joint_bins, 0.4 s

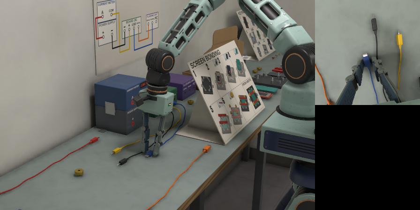R joints 26 52 57 118 -65 42 -21, 449 166 27, 6 8 -99, 100 4 7, 27. Torso joints 393. Base. Camera -245 1341 659, 47 -82 -34, -87 -50 0

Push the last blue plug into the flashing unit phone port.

127 129 126 128 127 127 129 50 128 128 128 128
